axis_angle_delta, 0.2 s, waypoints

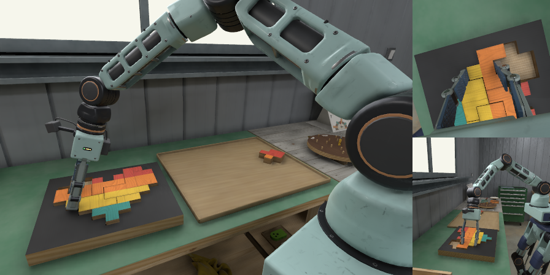R 598 283 59, 10 32 -94, 96 -28 1, 61. Camera -15 362 438, 70 -60 -37, -64 -77 3

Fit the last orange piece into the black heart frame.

position: 0.0 0.0 0.0; gripper: 6.6
